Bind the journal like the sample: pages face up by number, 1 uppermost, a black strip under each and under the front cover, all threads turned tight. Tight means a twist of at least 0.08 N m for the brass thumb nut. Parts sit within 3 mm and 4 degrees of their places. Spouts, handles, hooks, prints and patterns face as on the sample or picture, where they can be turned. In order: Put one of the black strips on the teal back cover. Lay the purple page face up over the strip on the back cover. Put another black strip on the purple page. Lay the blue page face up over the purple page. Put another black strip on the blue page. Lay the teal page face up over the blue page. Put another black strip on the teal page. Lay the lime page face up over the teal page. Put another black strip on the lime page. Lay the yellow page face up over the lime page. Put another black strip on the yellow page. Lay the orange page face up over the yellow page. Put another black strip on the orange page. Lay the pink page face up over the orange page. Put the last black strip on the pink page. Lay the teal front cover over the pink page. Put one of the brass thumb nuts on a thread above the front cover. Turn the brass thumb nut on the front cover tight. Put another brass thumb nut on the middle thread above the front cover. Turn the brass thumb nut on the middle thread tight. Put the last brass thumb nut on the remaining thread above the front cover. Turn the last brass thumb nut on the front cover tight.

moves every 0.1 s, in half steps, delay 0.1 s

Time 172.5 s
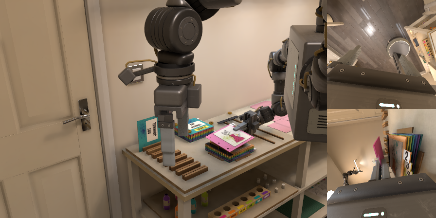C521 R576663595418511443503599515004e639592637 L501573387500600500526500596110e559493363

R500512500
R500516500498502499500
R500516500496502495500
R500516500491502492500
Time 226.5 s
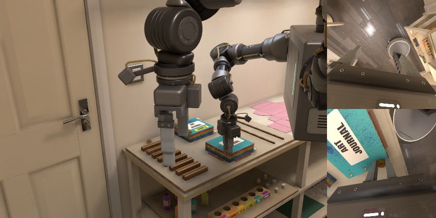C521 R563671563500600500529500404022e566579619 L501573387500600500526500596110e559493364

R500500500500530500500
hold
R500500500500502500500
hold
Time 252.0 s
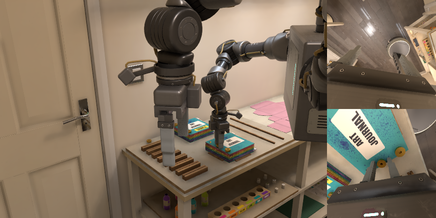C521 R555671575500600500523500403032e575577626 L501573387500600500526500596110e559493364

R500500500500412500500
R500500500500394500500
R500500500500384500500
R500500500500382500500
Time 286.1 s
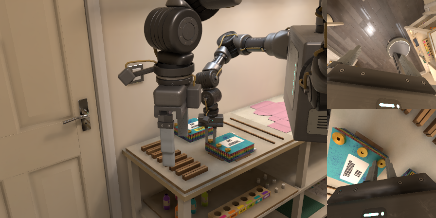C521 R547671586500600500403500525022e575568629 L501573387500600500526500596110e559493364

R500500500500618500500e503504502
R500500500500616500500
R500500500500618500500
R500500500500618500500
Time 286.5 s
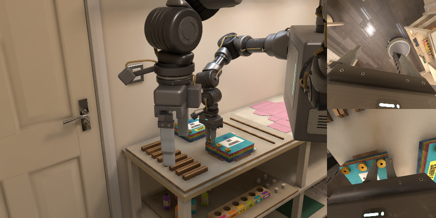C521 R547671586500600500454500589022e576569629 L501573387500600500526500596110e559492364

R500500500500618500500
R500500500500620500500
R500500500500618500500e503508499
R500500500500616500500
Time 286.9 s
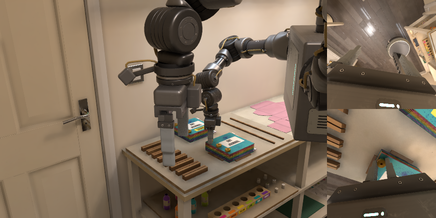C521 R547671586500600500535500594022e578573630 L501573387500600500526500596110e559493364

R500500500500618500500
R500500500500616500500e505506503
R500500500500618500500
R500500500500618500500
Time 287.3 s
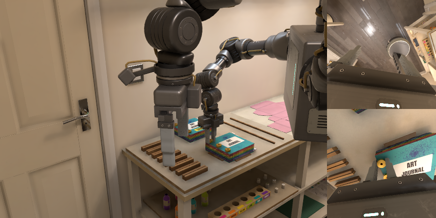C521 R547671586500600500593500537022e579574630 L501573387500600500526500596110e559492364

R500500500499618502500
R500500500499620502500e506506502
R500500500500618500500
R500500500500618500500
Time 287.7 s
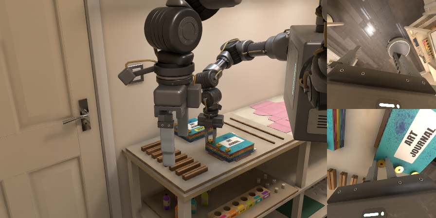C521 R547671586500600500590500456022e580576630 L501573387500600500526500596110e559492364

R500500500500618500500
R500500500500610500500
R500500500500594500500e503502502
R500500500500564500500
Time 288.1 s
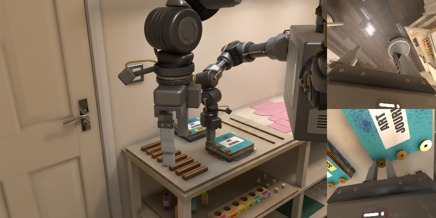C521 R547671586500600500532500405022e581578630 L501573387500600500526500596110e559492364

R500500500500532500500
hold
hold
R501500498500500500510
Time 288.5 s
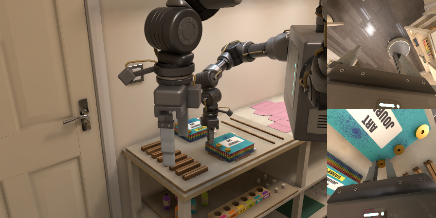C521 R547671586500600500510500401022e581578630 L501573387500600500526500596110e559492364

hold
hold
hold
R502500501500494500500
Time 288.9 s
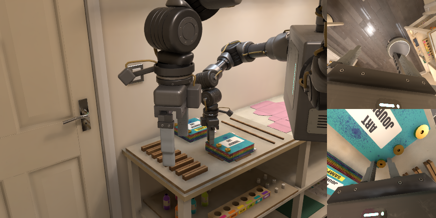C521 R547671586500600500510500401032e581578630 L501573387500600500526500596110e559492364

R502500501500470500500
R499500502500440500500
R500500500500412500500
R500500500500394500500e494486501
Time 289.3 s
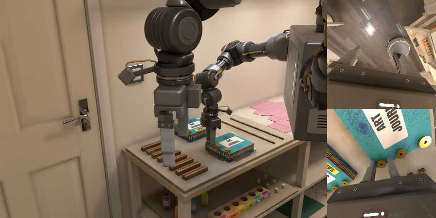C521 R547671586500600500538500408032e581578630 L501573387500600500526500596110e559492364

R500498500500384500500
R500498500500380500500
R501500498500382500500
R500500500500384500500
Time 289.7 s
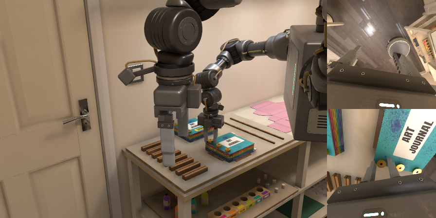C521 R547671586500600500594500465032e580576630 L501573387500600500526500596110e559492364

R500500500500384500500e494490498
R500500500500380500500
R500500500500382500500
R500500500500382500500e494490498
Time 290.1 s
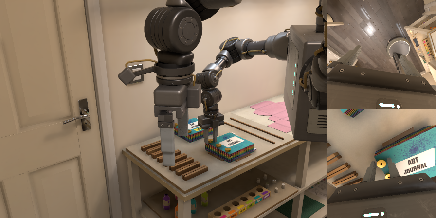C521 R547671586500600500589500545032e579574630 L501573387500600500526500596110e559492364

R500500500500382500500
R500498500500384500500
R500500500500382500500e494488498
R500500500500382500500
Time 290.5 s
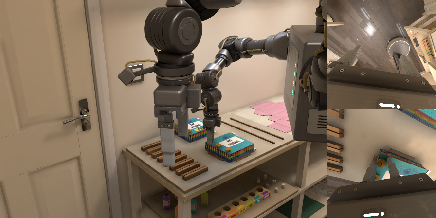C521 R547671586500600500526500596032e578573629 L501573387500600500526500596110e559493364

R500500500500382500500
R500500500500382500500
R502500501500382500500e496488499
R502498501500382500500
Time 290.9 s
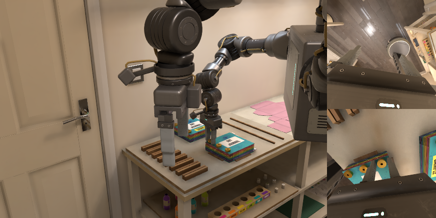C521 R547671586500600500446500584032e577571629 L501573387500600500526500596110e559492364

R500498500500382500500
R500500500500386500500e496488499
R500500500500400500500
R500500500500420500500
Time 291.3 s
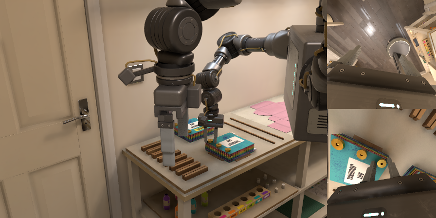C521 R547671586500600500402500518032e575568629 L501573387500600500526500596110e559492364

R500500500500452500500
R500500500
hold
R500500500500500500484
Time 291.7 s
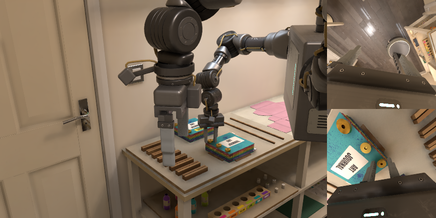C521 R547671586499600500401499489032e575567628 L501573387500600500526500596110e559492364

hold
hold
hold
hold
hold
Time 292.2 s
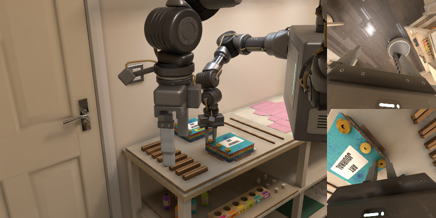C521 R547671586499600500401499489022e575567628 L501573387500600500526500596110e559492364

R500500500500506500493
R500500500498534499500
R500500500498568499500
R500500500500596500500e500502500
R500500500500610500500
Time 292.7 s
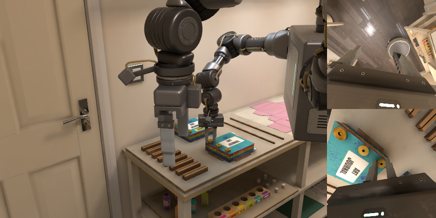C521 R547671586500600500401500512022e576568629 L501573387500600500526500596110e559492364

R500500500500616500500
R500500500500618500500
R500500500500618500500
R501500498500618500500
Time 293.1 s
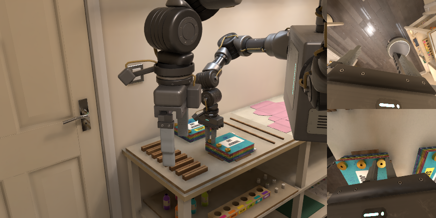C521 R547671586500600500440500580022e576570629 L501573387500600500526500596110e559493364

R501500498500618500500e505506503
R501500498500618500500
R501500498500618500500
R501500498500618500500
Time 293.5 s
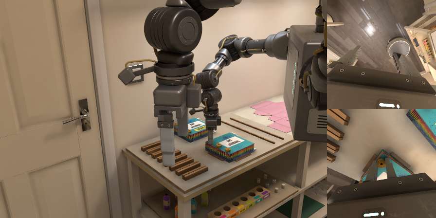C521 R547671586500600500519500598022e577572629 L501573387500600500526500596110e559492364

R502500501497618501500e508506503
R502500501499618502500
R500500500500618500500
R501500498500618500500
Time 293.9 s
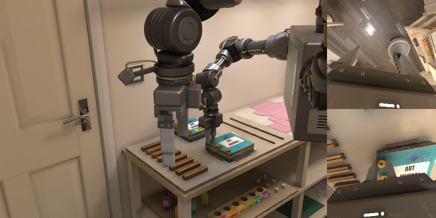C521 R547671586500600500586500551022e579574630 L501573387500600500526500596110e559493364

R501500498500618500500
R501500498500618500500e503504502
R500500500500618500500
R500500500500618500500
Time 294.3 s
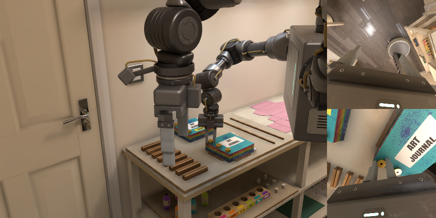C521 R547671586500600500596500471022e580576630 L501573387500600500526500596110e559493364

R500500500499618502500
R500500500499618502500
R500500500500618500500e504508501
R500500500500616500500
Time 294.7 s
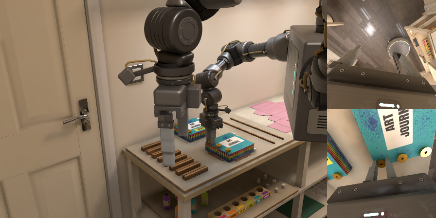C521 R547671586500600500543500410022e581578630 L501573387500600500526500596110e559493364

R500500500500606500500
R500500500500590500500
R500500500500556500500e502502501
hold
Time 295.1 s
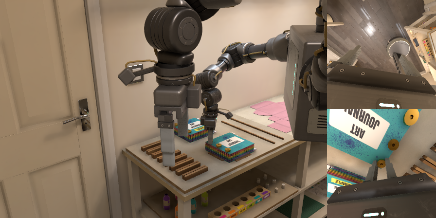C521 R547671586500600500470500405022e582580630 L501573387500600500526500596110e559492364

hold
hold
R500500500500500500510
hold
hold
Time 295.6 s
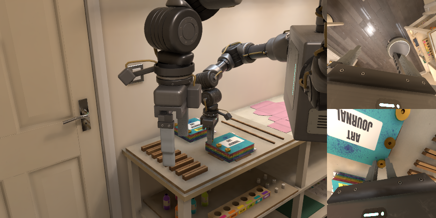C521 R547671586500600500461500408022e582580630 L501573387500600500526500596110e559492364

hold
R500500500500484500500
R501500498500456500500
R500500500500424500500
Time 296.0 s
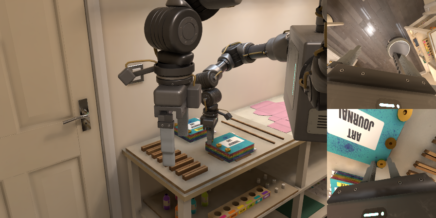C521 R547671586500600500468500405032e581580630 L501573387500600500526500596110e559492364

R500500500500400500500e498488503
R502500501500388500500
R500500500500384500500
R500500500500382500500
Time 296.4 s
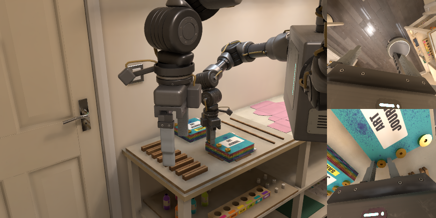C521 R547671586500600500538500407032e581578630 L501573387500600500526500596110e559492364

R500500500500382500500e494486501
R502500501500382500500
R500498500500382500500
R501500498500382500500
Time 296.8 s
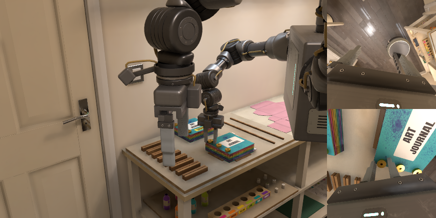C521 R547671586500600500594500466032e580576630 L501573387500600500526500596110e559493364

R500500500500382500500e494488498
R500500500500382500500
R500498500500382500500
R502500501500384500500
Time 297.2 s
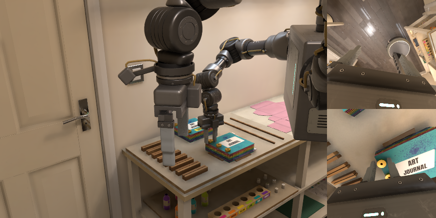C521 R547671586500600500588500547032e579574630 L501573387500600500526500596110e559492364

R500500500500382500500e492490497
R500500500500382500500
R500500500499382502500
R500500500499382502500e496486499
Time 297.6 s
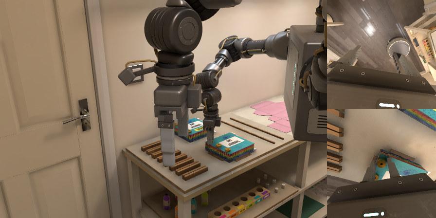C521 R547671586500600500524500597032e578573629 L501573387500600500526500596110e559492364

R500500500500382500500
R498498499500382500500
R500498500500382500500
R502500501500392500500
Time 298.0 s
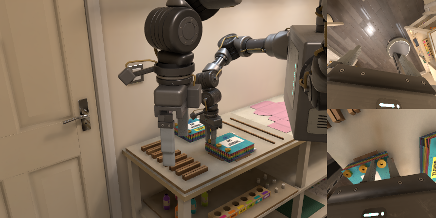C521 R547671586500600500444500583032e576570629 L501573387500600500526500596110e559492364

R502500501500408500500
R500500500500436500500e496490499
R500500500500468500500
hold
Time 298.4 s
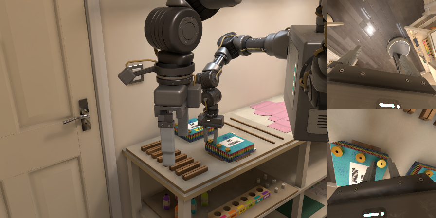C521 R547671586500600500408500540032e576569629 L501573387500600500526500596110e559492364

hold
R500498500500500500484
hold
hold
hold
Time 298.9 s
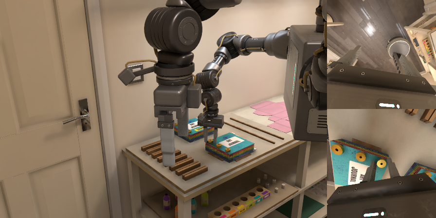C521 R547671586500600500408500538028e575568629 L501573387500600500526500596110e559492364

hold
hold
R501500498500518500493
R501500498500546500500
R501500498499576502500
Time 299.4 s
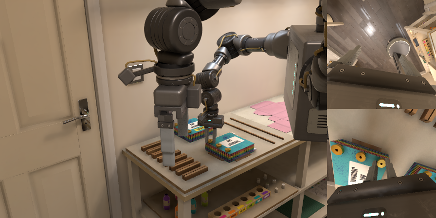C521 R547671586500600500409500542022e575568629 L501573387500600500526500596110e559492364

R500500500499598502500
R500500500500612500500e503510499
R500500500500618500500
R500500500500618500500
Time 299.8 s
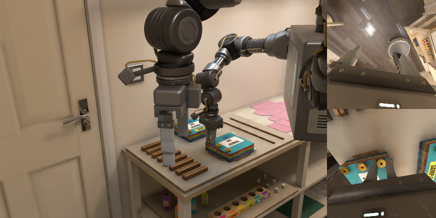C521 R547671586500600500453500588022e577571629 L501573387500600500526500596110e559492364

R500500500500618500500e504510501
R500500500500618500500
R500500500500618500500
R500500500500616500500e503508499
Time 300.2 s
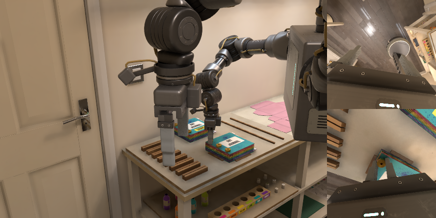C521 R547671586500600500534500594022e578573629 L501573387500600500526500596110e559492364

R500502500500616500500
R500502500500618500500
R500502500500618500500
R500502500500618500500e503504502
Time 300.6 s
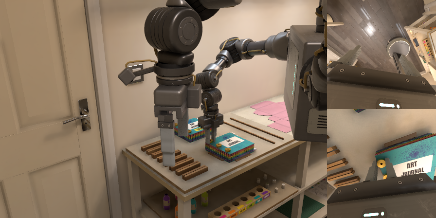C521 R547671586500600500592500538022e579575630 L501573387500600500526500596110e559492364

R502502501500618500500
R502502501500618500500
R502502501500618500500
R502502501500620500500
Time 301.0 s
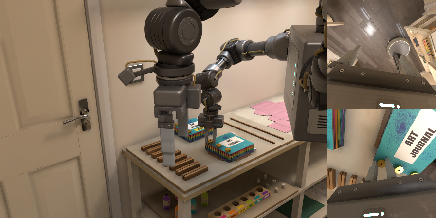C521 R547671586500600500591500458022e580576630 L501573387500600500526500596110e559493364

R502502501500618500500e504508501
R502502501500616500500
R502502501500618500500
R502502501500610500500
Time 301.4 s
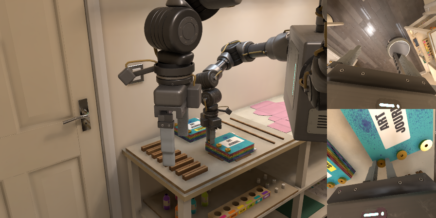C521 R547671586500600500529500404022e581578630 L501573387500600500526500596110e559492364

R503502499500592500500e502502501
R503502499500564500500
R503502499500532500500
hold
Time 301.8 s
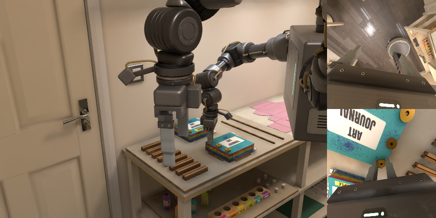C521 R547671586500600500465500406022e581579630 L501573387500600500526500596110e559493364

hold
R503502499500498500510
hold
hold
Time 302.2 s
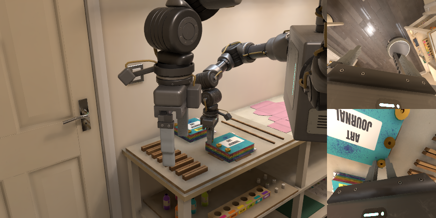C521 R547671586500600500460500408022e581579630 L501573387500600500526500596110e559492364

hold
R500498500500494500500
R498498499500470500500
R498500499500440500500
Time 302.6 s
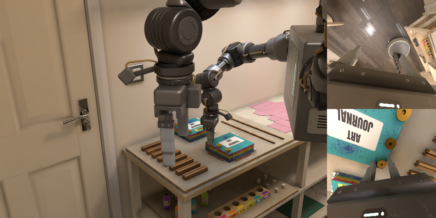C521 R547671586500600500464500407032e582580630 L501573387500600500526500596110e559492364

R500500500500412500500
R500500500500394500500
R500500500500384500500
R500500500500382500500e494486501
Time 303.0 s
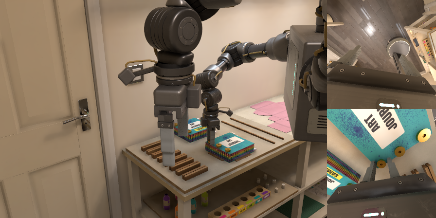C521 R547671586500600500527500404032e581579630 L501573387500600500526500596110e559492364

R499500502500382500500
R500498500500382500500
R500500500500382500500
R500500500500382500500e494486501
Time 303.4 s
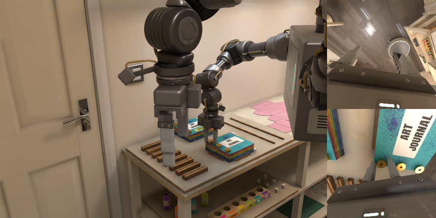C521 R547671586500600500590500456032e580577630 L501573387500600500526500596110e559492364

R500500500500382500500
R500498500500382500500
R500500500500382500500
R500500500500382500500
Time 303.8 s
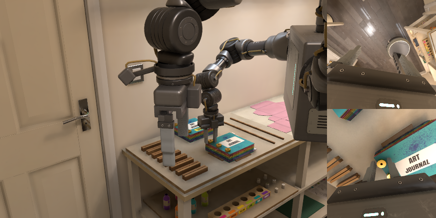C521 R547671586500600500593500537032e579575630 L501573387500600500526500596110e559493364

R500500500500382500500e492488497
R500500500500382500500
R500500500499384502500
R503500499500382500500
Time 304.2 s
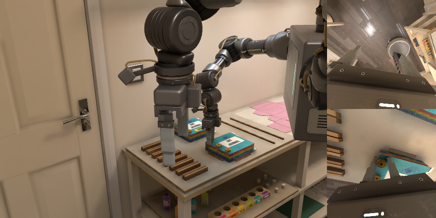C521 R547671586500600500535500594032e578573629 L501573387500600500526500596110e559492364

R502500501500382500500e494488498
R500500500500382500500
R498498499500384500500
R500498500500386500500e492486497
